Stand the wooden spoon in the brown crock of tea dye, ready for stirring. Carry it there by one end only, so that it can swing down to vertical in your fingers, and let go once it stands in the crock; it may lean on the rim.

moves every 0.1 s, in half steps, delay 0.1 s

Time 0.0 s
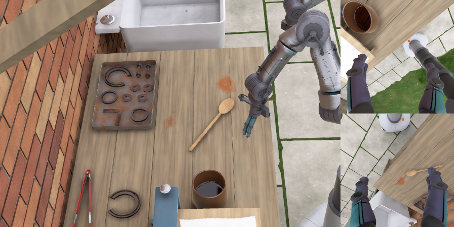C550 R566825583500600500426500432083t500450596i508549597m492549597e618762586 L532836514500600500573500568083t500550596i508451597m492451597e568752525

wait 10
R500502500 L500502500
R500510500e500512500 L500510500e500512500
R500522500e500524500 L500522500e502524499
R502532499e502534499 L502532499e502534499
R502542499e500540500 L502542499e498540501
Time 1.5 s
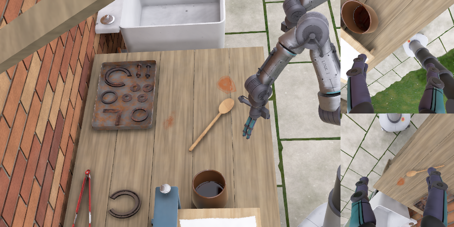C550 R566828583500600500426500432083t500450596i508549597m492549597e618764586 L532838514500600500573500568083t500550596i508451597m492451597e568754525

R500550500e498544501 L500550500e492544500
R500548500e496544501 L500548500e491544498
R500542500e500542500 L500542500e498540499
R500540500e500540500 L500540500e500540500
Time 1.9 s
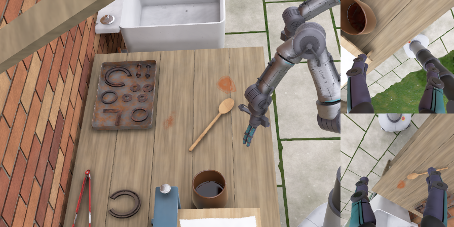C550 R566838583500600500426500432083t500450596i508549597m492549597e618773586 L532849514500600500573500568083t500550596i508451597m492451597e566764524

R500540500e500540500 L500540500e500540500
R499538498e500540500 L500538500e502540499
R499538498e500540500 L500540500e502540499
R502540499e500540500 L501542498e500542500
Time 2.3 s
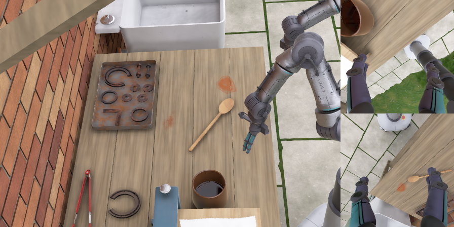C550 R566846583500600500426500432083t500450596i508549597m492549597e617782586 L532856514500600500573500568083t500550596i508451597m492451597e566772524

R502542499e500542500 L502542499e500542500
R500542500e500542500 L500540500e500542500
R500542500e500542500 L500540500e500542500
R500540500e500540500 L500540500e501542502
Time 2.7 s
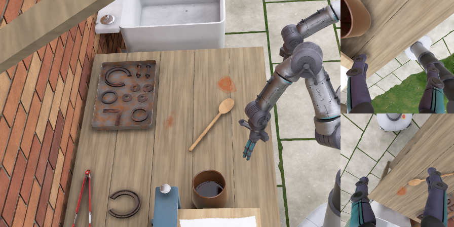C550 R566856583500600500426500432083t500450596i508549597m492549597e617792586 L532867514500600500573500568083t500550596i508451597m492451597e566782524

R500538500e500540500 L500538500e502540501
R500538500e502540499 L500538500e502540499
R502540499e500542500 L500540500e499542498
R502540499e500542500 L502540499e500542500
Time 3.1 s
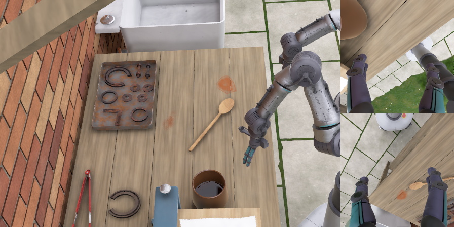C550 R566865583500600500426500432083t500450596i508549597m492549597e617801586 L532876514500600500573500568083t500550596i508451597m492451597e567791524

R500536500e500540500 L502538499e502540501
R500530500e502536499 L500530500e509538502
R500518500e504526499 L500518500e509528502
R500506500 Le504512501
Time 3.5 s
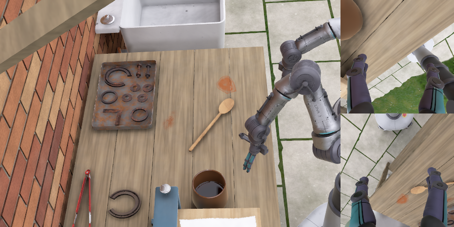C550 R566872583500600500426500432083t500450596i508549597m492549597e618809586 L532883514500600500573500568083t500550596i508451597m492451597e567799525

hold
hold
hold
R502502499
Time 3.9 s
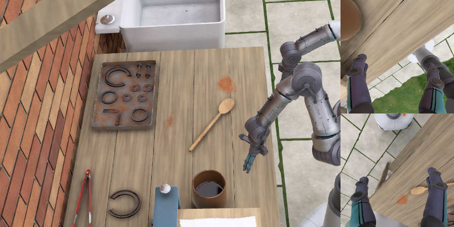C550 R566874583500600500426500432083t500450596i508549597m492549597e618810586 L532884514500600500573500568083t500550596i508451597m492451597e568801525

L498502501t500498500i500502500m500502500
L486506515503498503500t500495500i500505500m500505500
L468512532506496507500t500492499i500508499m500508499
L451516552509496510500t500490496i500510496m500510496
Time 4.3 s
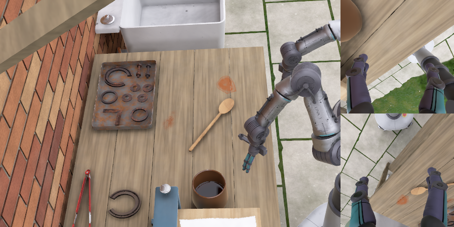C550 R566874583500600500426500432083t500450596i508549597m492549597e618810586 L531885514500600500573500568083t500549596i508452597m492452597e567801525

L436520567512496511500t500489492i500510492m500510492
L430522575514494511500t500488501i500508502m500508502
L428524575512494511500t500501500i500499499m500499499
L430524575512494513500t500500497i500501497m500501497
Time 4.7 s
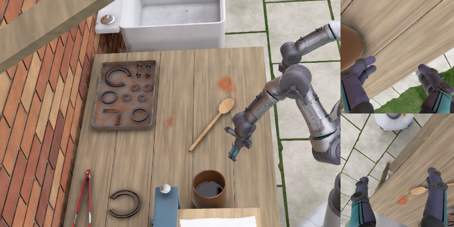C550 R566874583500600500426500432083t500450596i508549597m492549597e618810586 L517889529492599509570500571058t500535592i508465593m492465593e560807528

L432526574512494513500t500488496i500510498m500510498
L431528572512494513500t500472490i500522496m500522496
L430528573512494513500t500502498i500499498m500499498
L431530572512494513500t500501501i500501499m500501499
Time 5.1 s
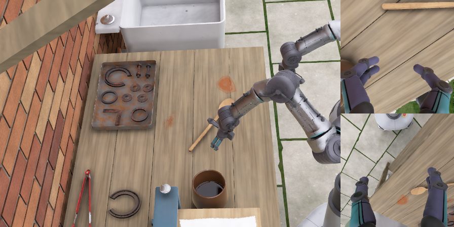C550 R566874583500600500426500432083t500450596i508549597m492549597e618810586 L502895545482597517567500574039t500524590i508473592m492473592e552817533

L433534572513494515500t500510498i500496494m500496494
L433540572513494517500t500505495i500497495m500497495
L437544568513494517500t500508498i500493499m500493499
L451544554513492517500t500508501i500492502m500492502
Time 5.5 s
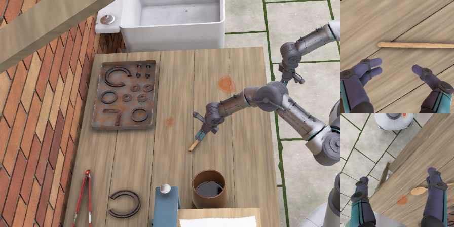C550 R566874583500600500426500432083t500450596i508549597m492549597e618810586 L486903560471593524563500577042t500527587i508474587m492474587e545834538

L466542539513494517500
L480534523
L490524509503498503500
L497514503t500500501
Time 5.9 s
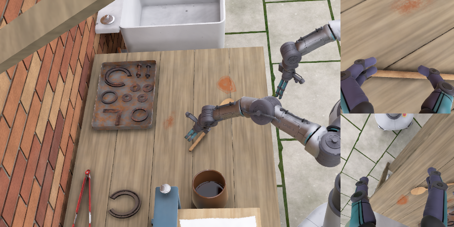C550 R566874583500600500426500432083t500450596i508549597m492549597e618810586 L478912569461587530560500580057t500535588i508466589m492466589e541849537

hold
hold
hold
hold
L498510501499500502500
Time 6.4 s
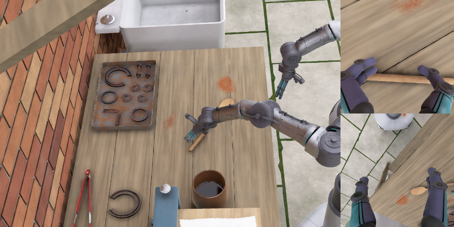C550 R566874583500600500426500432083t500450596i508549597m492549597e618811586 L478914570460587530560500580057t500535589i508466589m492466589e541852537

L497520503497498505500
L497526503497496503500
L501526502497498503500
L504520499
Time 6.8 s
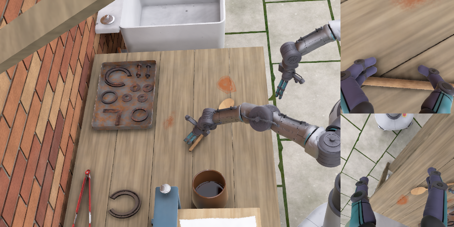C550 R566874583500600500426500432083t500450596i508549597m492549597e618811586 L477918570458586527558503581057t500535589i508466589m492466589e541857537

L505510496
L510504491
L518500484
L531500476e510446514
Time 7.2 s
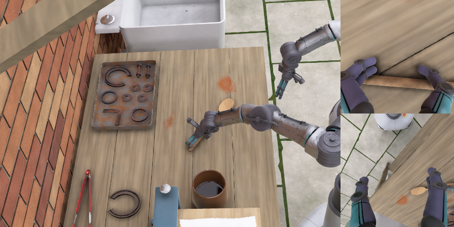C550 R566874583500600500426500432083t500450596i508549597m492549597e618811586 L478920569457586527558504581057t500535589i508466589m492466589e541857537

L541500469
L544500464
L544502464
L539502470
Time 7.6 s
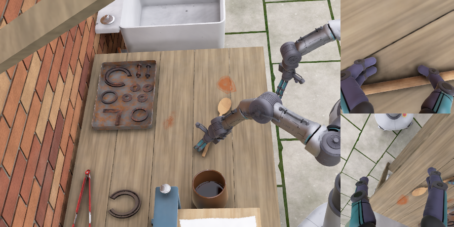C550 R566874583500600500426500432083t500450596i508549597m492549597e618810586 L487920562457586527558504581058t500535589i508466589m492466589e541844537

L531500478
L521500486
L514498492
L507492496
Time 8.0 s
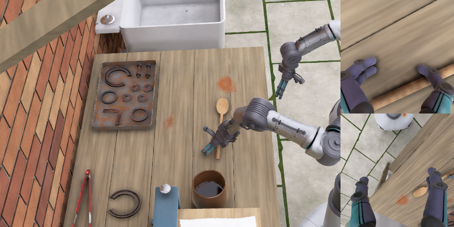C550 R566874583500600500426500432083t500450596i508549597m492549597e618810586 L493920558457586527558504581058t500535589i508466589m492466589e534838525

L500484500
L499476498495508497500
L501472496488518495500t500498498i500502499m500502499
L503474495484526494500t500494495i500506496m500506496
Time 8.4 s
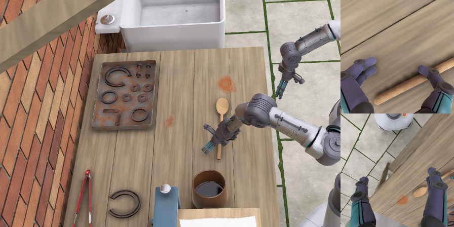C550 R566874583500600500426500432083t500450596i508549597m492549597e618810586 L494917558459588526562505578057t500535589i508466589m492466589e535834526

L503478495483530492500t500491496i500508496m500509496
L505486494481530493500t500490497i500510497m500510497
L504494493481530493500t500492499i500510499m500511499
L506498492481530491500t500494499i500504500m500504500
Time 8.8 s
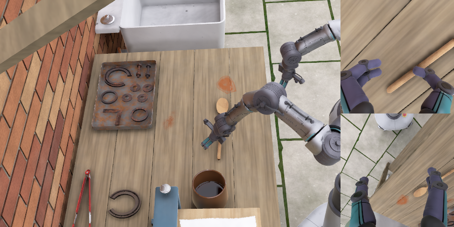C550 R566874583500600500426500432083t500450596i508549597m492549597e618810586 L494913556469593522578511562039t500525584i508475585m492475585e544832536

L504498493481530491500t500489497i500503498m500503498
L505500494481530493500t500501500i500502499m500502499
L505502494481530493500t500500501i500503500m500503500
L505500494481530493500t500502501i500501500m500501500
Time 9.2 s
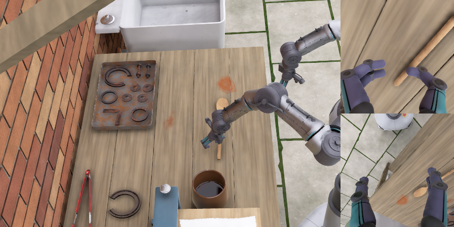C550 R566874583500600500426500432083t500450596i508549597m492549597e618810586 L495913555478596515589513544027t500518583i508480584m492480584e545834539

L504500493481530493500t500491496i500509497m500509497
L505500494481530493500t500500499i500501500m500501500
L505502494481530491500t500497499i500503500m500503500
L505506494481532491500t500503502i500497502m500497502
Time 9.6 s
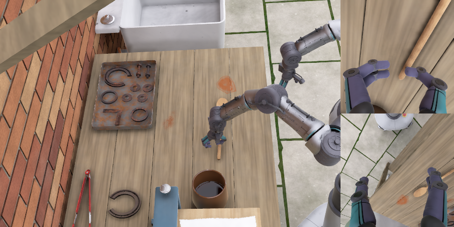C550 R566874583500600500426500432083t500450596i508549597m492549597e618810586 L497913554487599504598512517021t500516582i508485584m492485584e546837540

L505508494483532492500i500498501
L505510494483530492500
L505510494481530493500
L505510494483526492500m500499500
